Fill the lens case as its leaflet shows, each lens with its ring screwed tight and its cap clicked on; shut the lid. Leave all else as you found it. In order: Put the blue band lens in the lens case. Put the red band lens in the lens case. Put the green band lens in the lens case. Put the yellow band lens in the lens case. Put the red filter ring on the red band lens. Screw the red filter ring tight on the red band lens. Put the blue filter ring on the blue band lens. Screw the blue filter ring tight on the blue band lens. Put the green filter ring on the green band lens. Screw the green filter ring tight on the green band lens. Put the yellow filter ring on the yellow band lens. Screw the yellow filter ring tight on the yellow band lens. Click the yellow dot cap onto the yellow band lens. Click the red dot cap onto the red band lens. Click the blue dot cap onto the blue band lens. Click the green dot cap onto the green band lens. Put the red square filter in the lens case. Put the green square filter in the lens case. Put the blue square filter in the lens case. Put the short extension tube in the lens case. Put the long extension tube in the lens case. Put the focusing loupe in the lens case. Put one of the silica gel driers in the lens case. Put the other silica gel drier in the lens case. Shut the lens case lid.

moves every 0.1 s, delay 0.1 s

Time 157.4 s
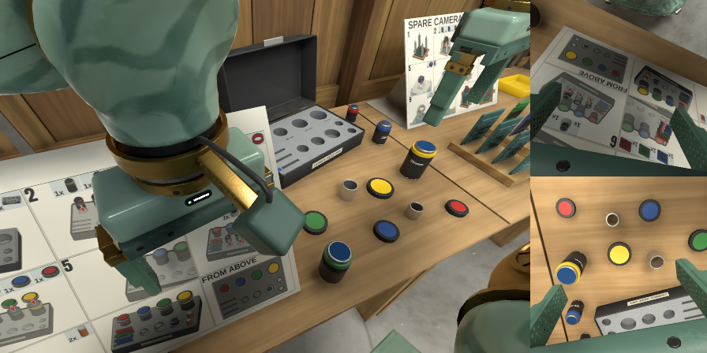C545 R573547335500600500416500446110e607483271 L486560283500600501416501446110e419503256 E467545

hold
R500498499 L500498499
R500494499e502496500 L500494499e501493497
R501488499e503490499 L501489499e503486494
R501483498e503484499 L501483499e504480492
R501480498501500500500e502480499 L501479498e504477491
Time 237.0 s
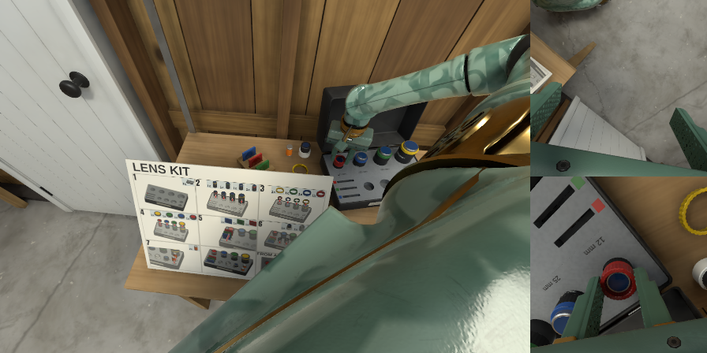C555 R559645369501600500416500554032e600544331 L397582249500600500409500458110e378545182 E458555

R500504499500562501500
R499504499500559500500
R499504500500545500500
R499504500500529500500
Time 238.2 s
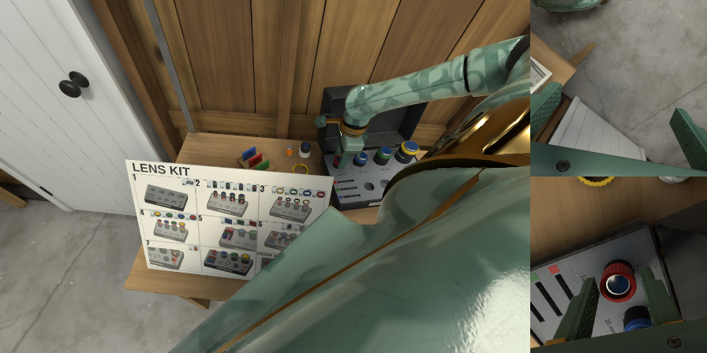C555 R559646368500600500502500600042e599544331 L397582249500600500409500458110e378544182 E458555

R501498500500473500500
R500499500500457500500
R500500500500446500500
R500500500500441500500
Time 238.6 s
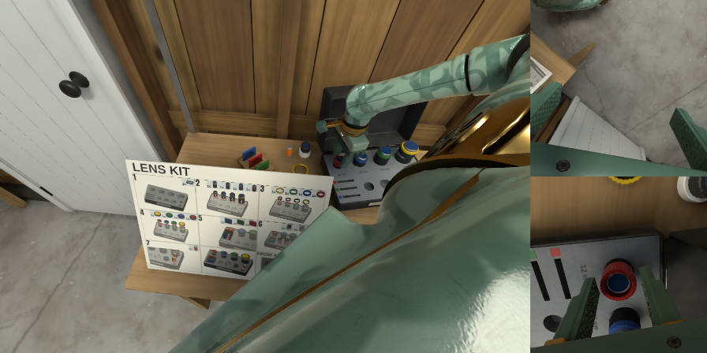C555 R559645368500600500457500590042e600543331 L397582249500600500409500458110e378544182 E458555

R501500500500440500500
R500499500500440500500
R500499500500440500500
R500500499500439500500
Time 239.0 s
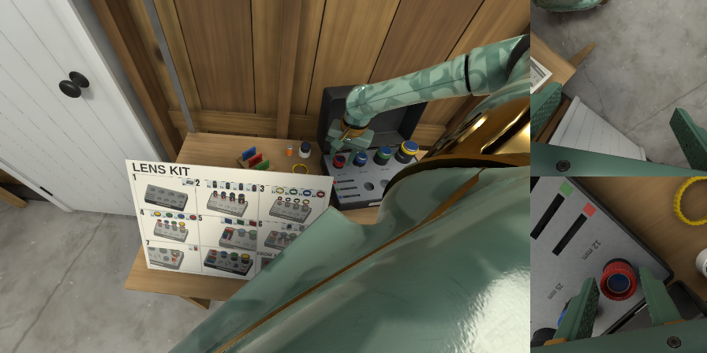C555 R559645368500600500403500526042e600543331 L397582249500600500409500458110e378544182 E458555

R500500499500440500500
R500500500500439500500
R501499500499439500500
R501500500499440500500
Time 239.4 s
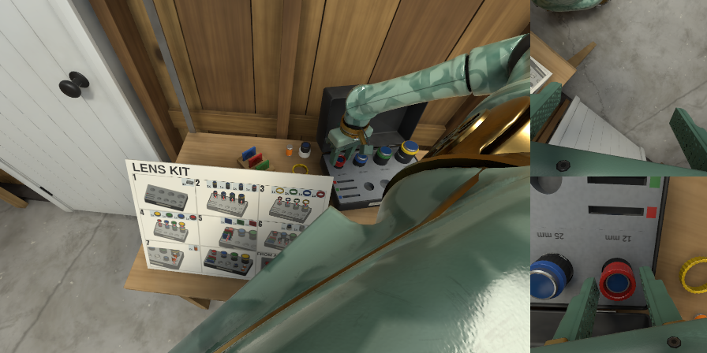C555 R559645368500600500418500443042e600543331 L397582249500600500409500458110e378544182 E458555

R500500500500440500500
R500500500500440500500
R500499499500442500500
R500500499500455500500
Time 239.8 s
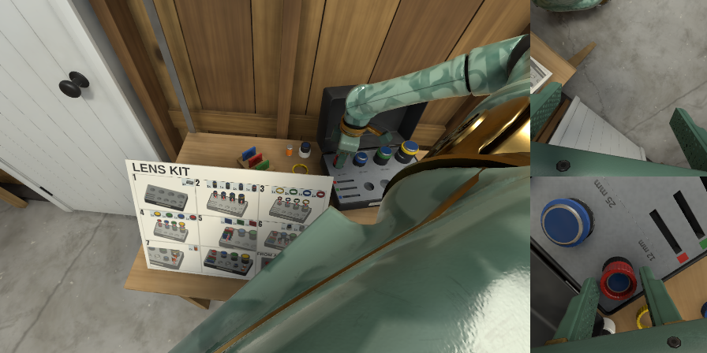C555 R559645368500600500491500400042e600543331 L397582249500600500409500458110e378544182 E458555

R500500500500471500460
R500500500500486500460
R500499500500496500490
R500499500500500500490
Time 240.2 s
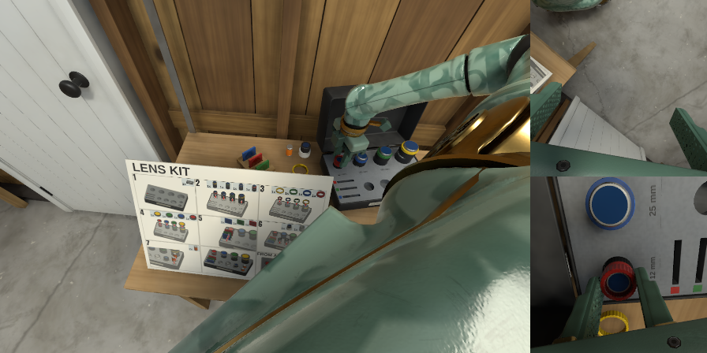C555 R559645368500600500528500404033e600543331 L397582249500600500409500458110e378544182 E458555

R500500500500502500490
R500501500500513500500
R500502500500527500500
R500502500501543500500
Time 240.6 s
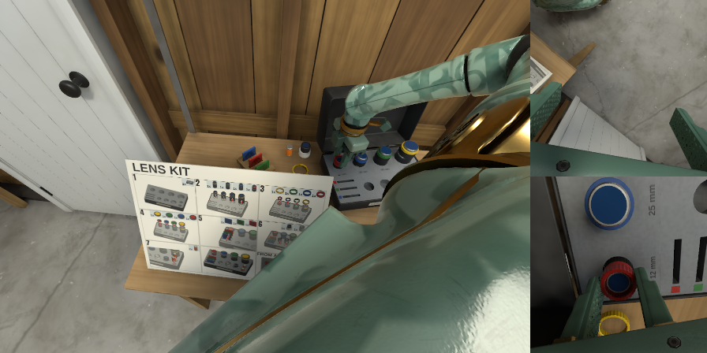C555 R559645368501600500515499401033e599544331 L397582249500600500409500458110e378544182 E458555

R500503499501554500500
R500503500500558500500
R500504500500560500500
R500505499500561500500
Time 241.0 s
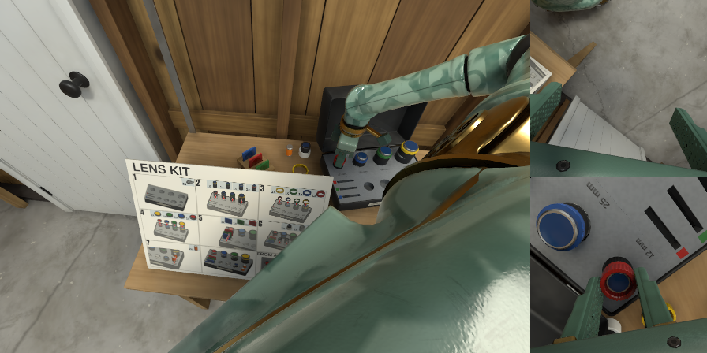C555 R559645369500600500444500417033e600544331 L397582249500600500409500458110e378545182 E458555

R501505499500561500500
R501506499500560500500
R500507499500560500500
R500507499500560500500
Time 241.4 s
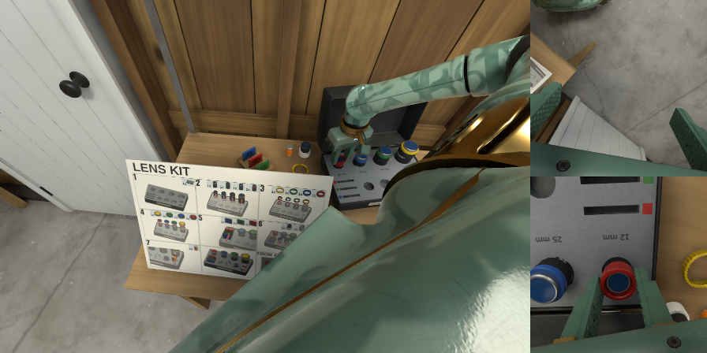C555 R559646369500600500401500490033e600544331 L397582249500600500409500458110e378545182 E458555

R500508499500560500500
R500508499500560500500
R500509498500560500500
R500509499500560501500
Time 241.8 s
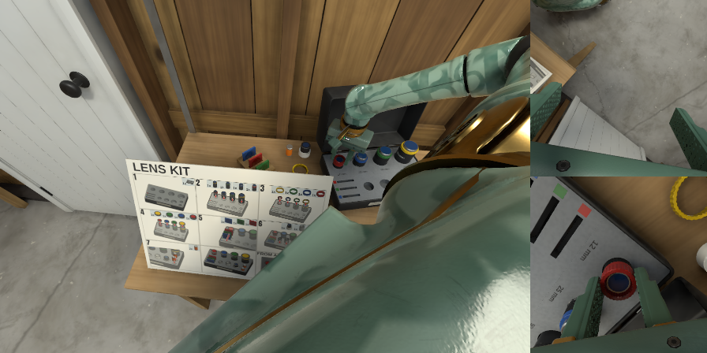C555 R559646369501600500427500568033e600544331 L397582249500600500409500458110e378545182 E458555

R500509499500558501500
R500510499499545500500
R500510499499530500500
R500510499499518501500
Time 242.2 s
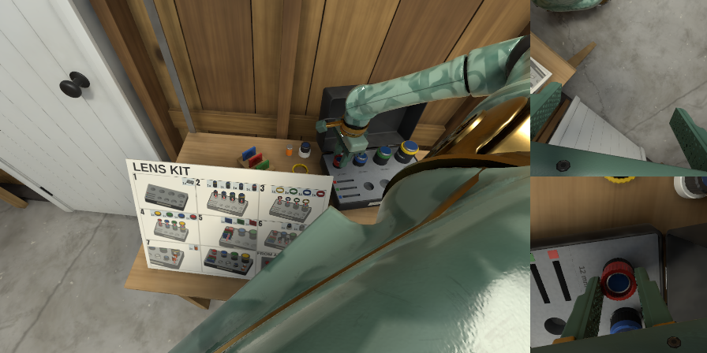C555 R559646369501600500489500599033e600544331 L397582249500600500409500458110e378545183 E458555

R500510499500511501500
hold
hold
hold
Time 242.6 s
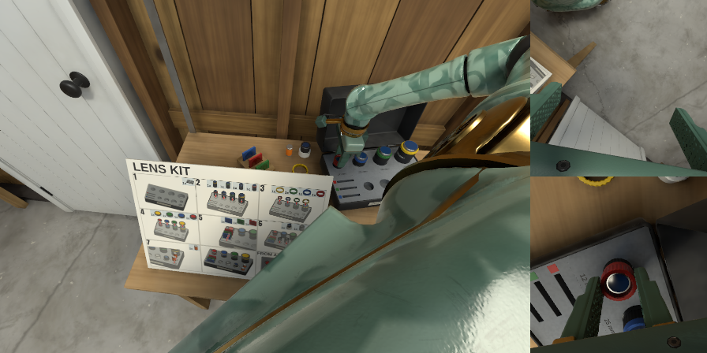C555 R559646369500600501502499600033e600544331 L397582249500600500409500458110e378545183 E458555

R500505499499501500514
R500502499499501500512
R500499500
R500496499500498500500
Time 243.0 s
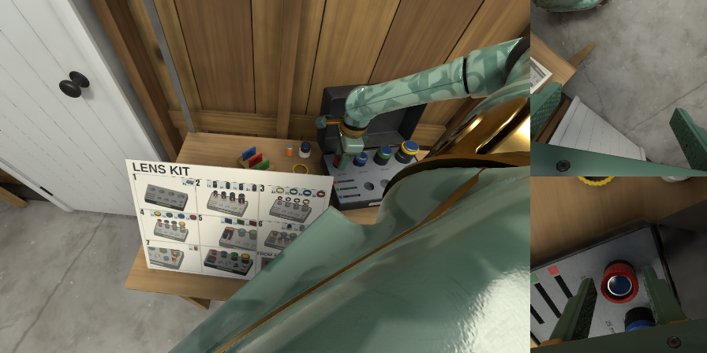C555 R559646368500600500503500600045e599544330 L397582249500600500409500458110e378544182 E458555

R500496499500492500500
R500495500500485500500
R499488500500484500500
R496482497500485500503
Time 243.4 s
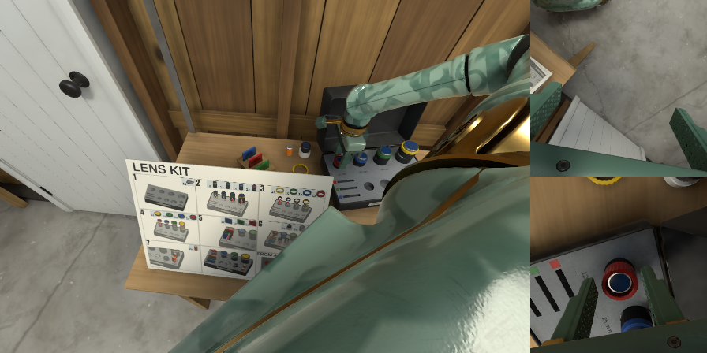C555 R559645368500600500489500599045e600542330 L397582249500600500409500458110e378544182 E458555

R484487489500483500500
R469496480500480500505
R456503473500477500500
R449506470500475500507
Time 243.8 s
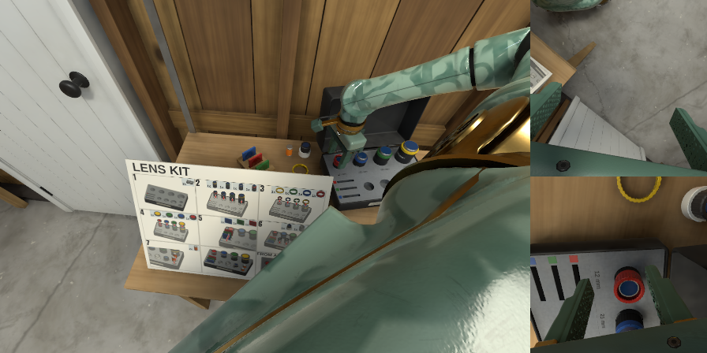C555 R550640363500600500463500593053e599545331 L396582249500600500409500458110e378544182 E458555

R447508468500473500500
R447507469500473501500
R452509471500476501500
R461511477500481500500
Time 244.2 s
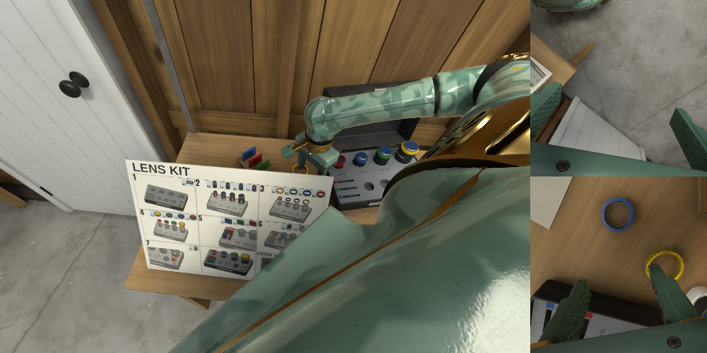C555 R528644350500600500431500572060e592562332 L397582249500600500409500458110e378544182 E458555

R477514486500488500500
R491515494
R499510497
R500503499500500500500
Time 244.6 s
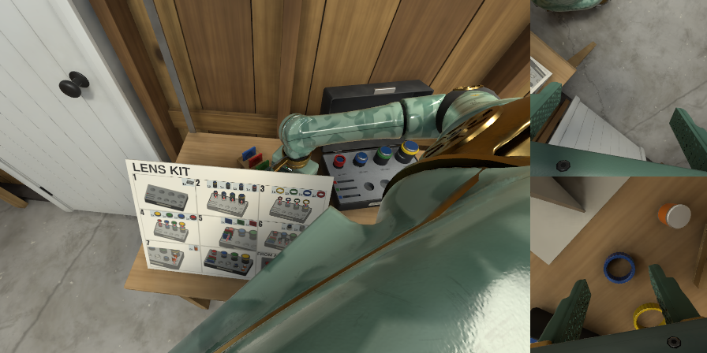C555 R520649345500600500421500562060e587570332 L397582249500600500409500458110e378544182 E458555

R500500500
hold
R501501501
R503508503
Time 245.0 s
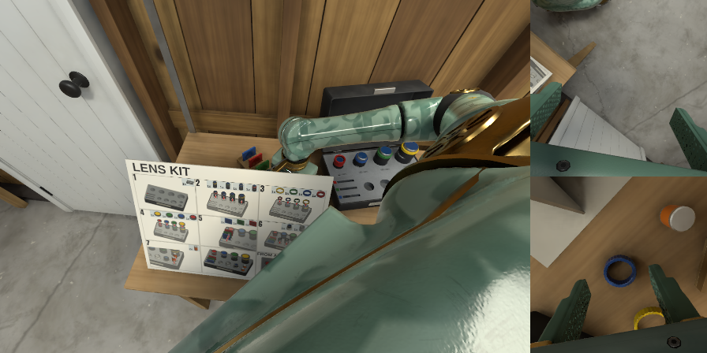C555 R520650345500600500421500562060e587571332 L397582249500600500409500458110e378544182 E458555

R505516505
R504520504
R503519503
R501515501
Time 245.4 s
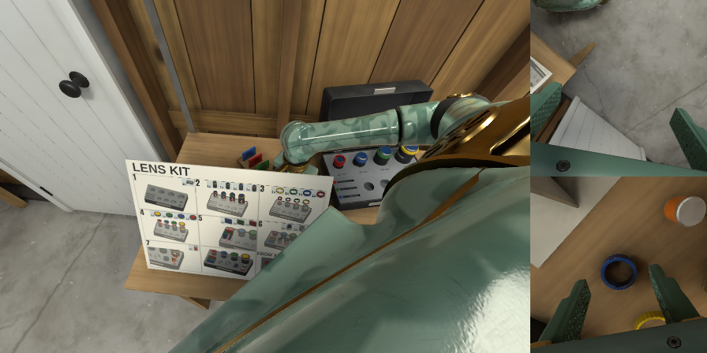C555 R521656346500600500421501562060e586574330 L397582249500600500409500458110e378544182 E458555

R501510501
R500506500
R500504500
hold
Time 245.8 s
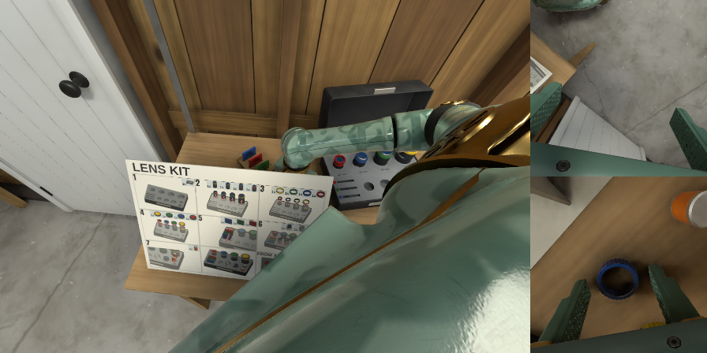C555 R522660347500600500421500562060e585576330 L397582249500600500409500458110e378544182 E458555

hold
R501500500500500500460
R501500500500500500460
R500500500500500500460
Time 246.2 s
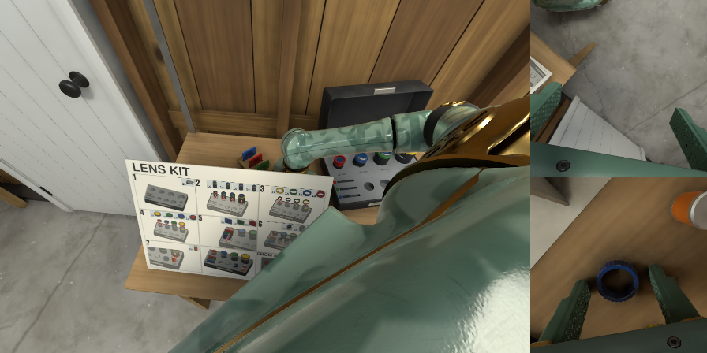C555 R522661347500600500421500562040e585576330 L397582249500600500409500458110e378544182 E458555

R500499499500500500490
R500499499500500500490
R500500500500500500490
R500500500
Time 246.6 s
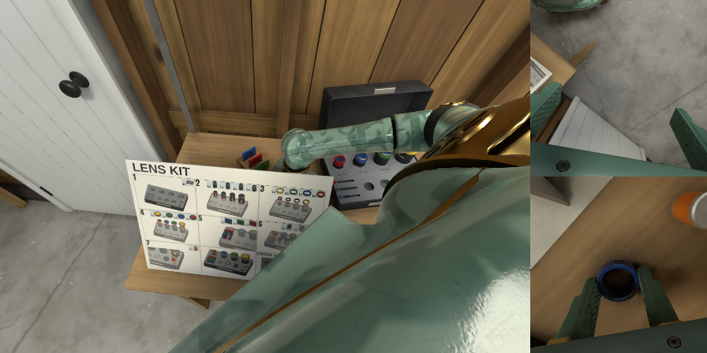C555 R522661347500600500421500562038e585576330 L397582249500600500409500458110e378544182 E458555

hold
hold
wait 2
R501488500500499500500
R502476500500495501500
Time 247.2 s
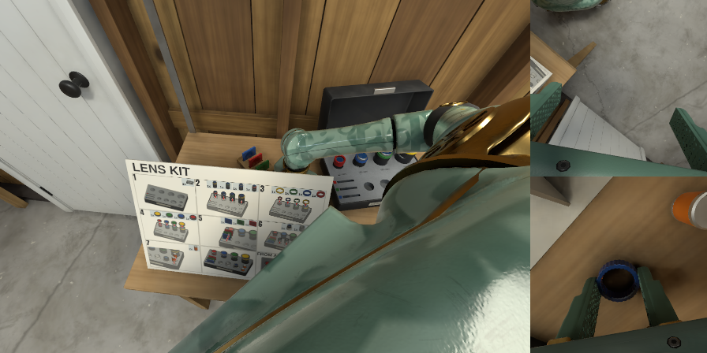C555 R522659347500600500421500561038e586575330 L397582249500600500409500458110e378544182 E458555

R505472502500484501500
R509475503500472500500
R513475505500464499500
R516474506500460500500
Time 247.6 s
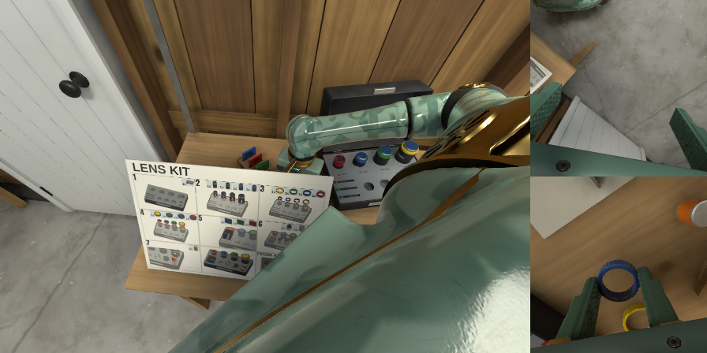C555 R525648348500600500405500530038e590565332 L397582249500600500409500458110e378544182 E458555

R522472507500458500500
R530471508499457499500
R538469510499456499500
R544468512499455500500
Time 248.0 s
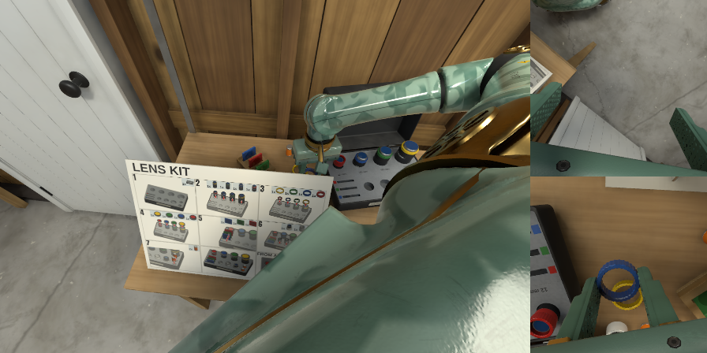C555 R537636352500600500405500469038e598547332 L397582249500600500409500458110e378544182 E458555

R547472514500453500500
R547478516500453500500
R545488518500453500500
R544497521500452500500
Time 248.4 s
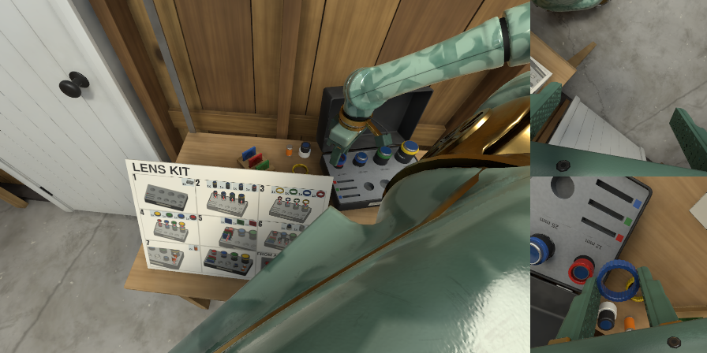C555 R556627358499600500445500416038e602524327 L397582249500600500409500458110e378545182 E458555

R541506523500452499500
R538512524500453499500
R533518521500457500500
R527522518501465500500
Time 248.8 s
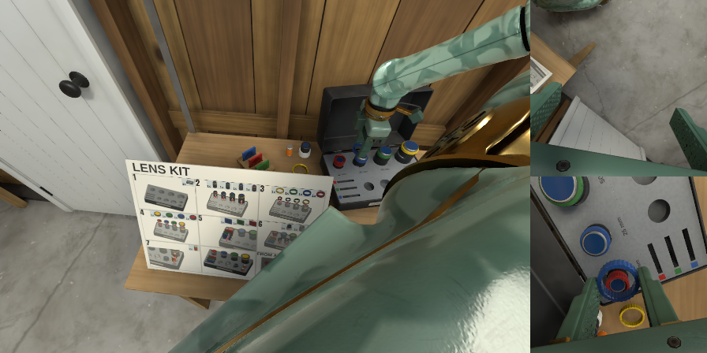C555 R572631367500600499508499400038e603525327 L397582249500600500409500458110e378544182 E458555

R517521511501478500500
R506518504
R501511500
R500504499
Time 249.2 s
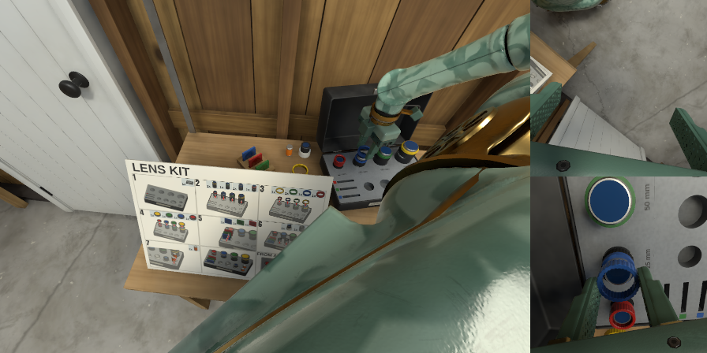C555 R576639370500600500526500404038e602531328 L397582249500600500409500458110e378544182 E458555

hold
R500500499500499500500
hold
hold
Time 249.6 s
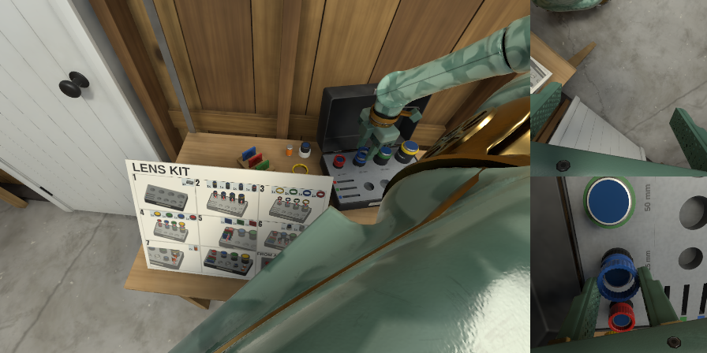C555 R576639370500600500527500404038e602531328 L396582249500600500409500458110e378544182 E458555

hold
R499501500
R499504501
R500506501
R500506500
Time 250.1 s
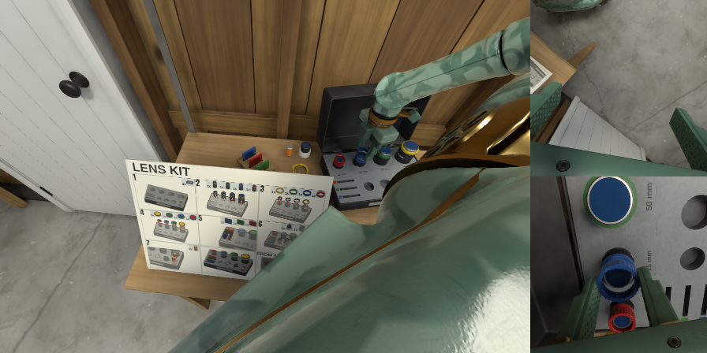C555 R576641371500600500527500404038e602533328 L397582249500600500409500458110e378544182 E458555

R500505499
R500505499
R500504500
R500503500
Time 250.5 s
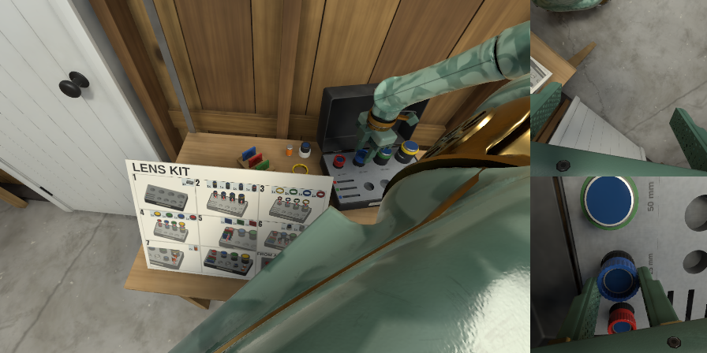C555 R576642371500600500527500404038e602534329 L397582249500600500409500458110e378544182 E458555

R500500500
hold
hold
hold
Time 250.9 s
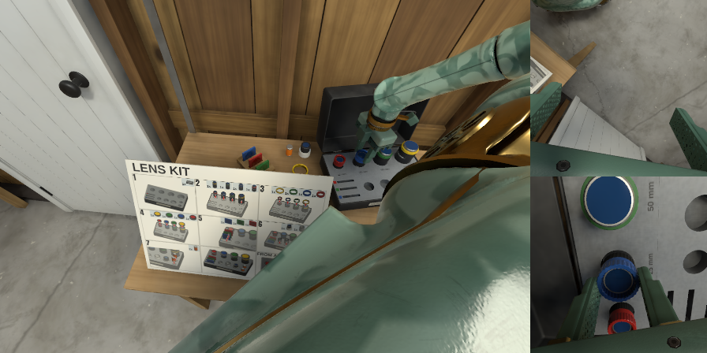C555 R576642371500600500527500404038e602534329 L397582249500600500409500458110e378544182 E458555

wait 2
R500501501500513500500
R500503501500529500500
R501503501500544500500
R501504501500554500500
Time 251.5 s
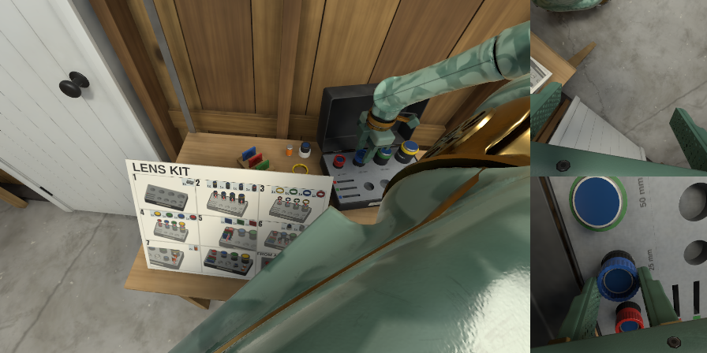C555 R576642371500600500501500400038e602534329 L397582249500600500409500458110e378545182 E458555

R501504501500559500500
R501504500500560500500
R501504500500561500500
R501504500500562500500
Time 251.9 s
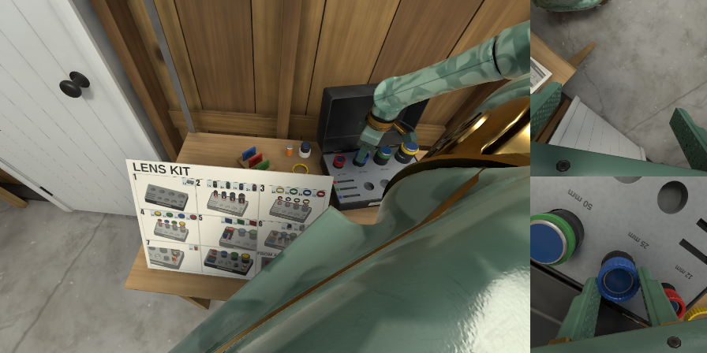C555 R576642371500600500426500433038e602534329 L397582249500600500409500458110e378545182 E458555

R501504500500561500500
R501504499500561500500
R501504499500561500500
R501504499500561500500
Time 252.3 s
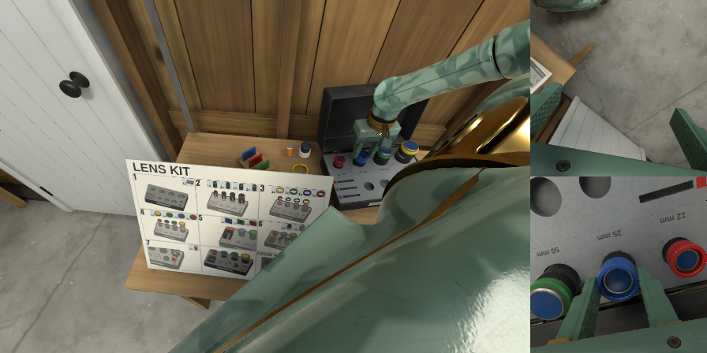C555 R577642371500600501401500514038e601534329 L397582249500600500409500458110e378545182 E458555

R500504499500561500500
R500504499500561500500
R500504499500561501500
R500505499500559501500
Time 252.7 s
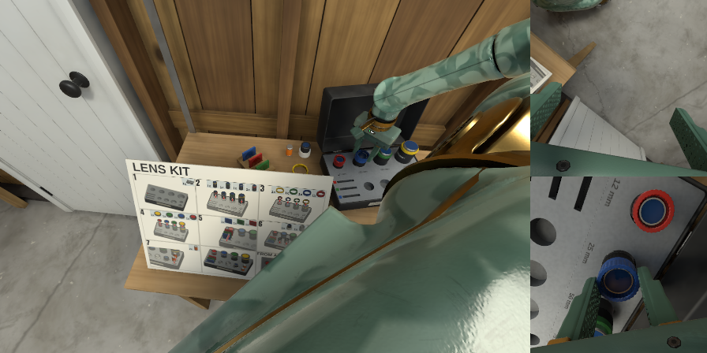C555 R577642371501600500446500584038e601533330 L397582249500600500409500458110e378545182 E458555

R499505499500546500500
R499505499500529500500
R499505499500515501500
hold
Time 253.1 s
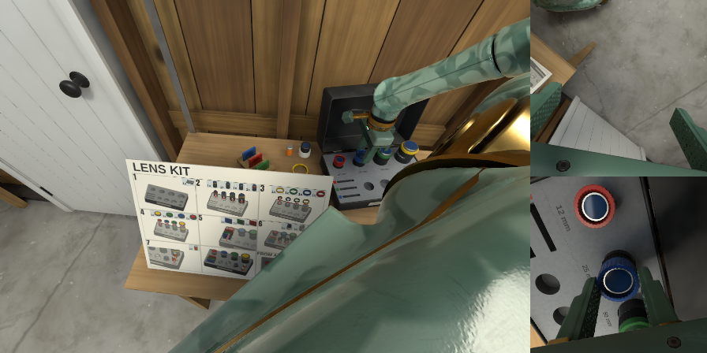C555 R577642371500600500501500600038e601533330 L397582249500600500409500458110e378545182 E458555

hold
R499503499500500500514
R499501499500500500509
hold
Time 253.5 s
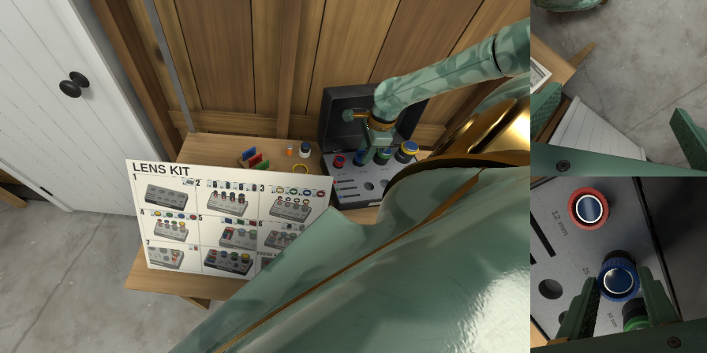C555 R576643370500600500503500600051e601533329 L397582249500600500409500458110e378544182 E458555

R500498500500498500500
R500498500500487500500
R500499501500473501500
R500500501500457501500
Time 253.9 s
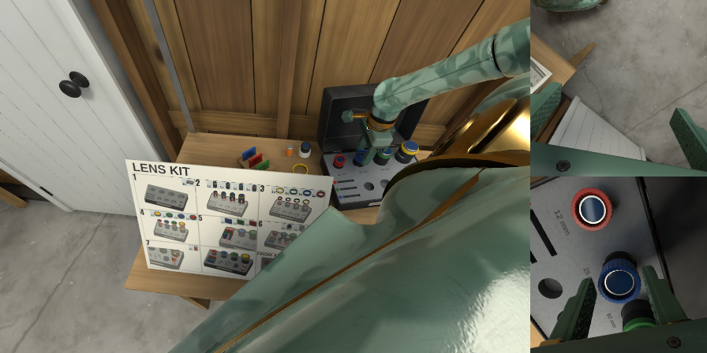C555 R576642370500600500490500600047e601533329 L397582249500600500409500458110e378544182 E458555

R500500500500446500500
R500499499500441500500
R500499499500440500500
R500499500500439500500
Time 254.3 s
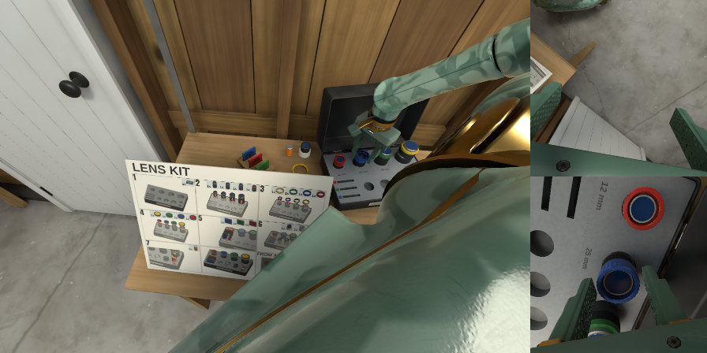C555 R576642371500600500424500565047e601533329 L397582249500600500409500458110e378544182 E458555

R500500500500440500500
R500500500500440500500
R501500500500439500500
R501500500500439500500
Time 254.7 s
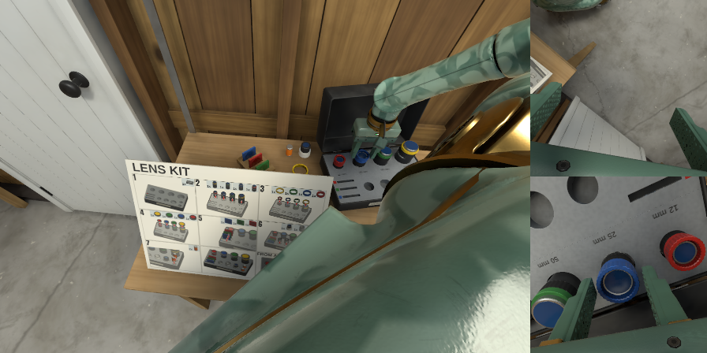C555 R576642371500600500401500483047e601533329 L397582249500600500409500458110e378544182 E458555

R500500500500439500500
R500500500500440500500
R500499499500440500500
R500499499500440500500
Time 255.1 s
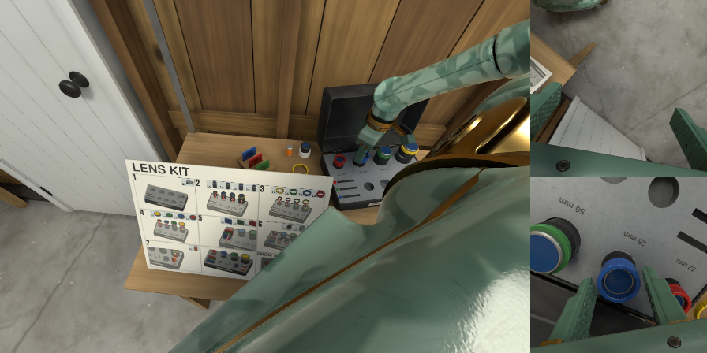C555 R576643371500600500450500414047e601534329 L397582249500600500409500458110e378544182 E458555

R500500500500442500500
R500500500500455500500
R501500500500471500460
R501499500500486500460
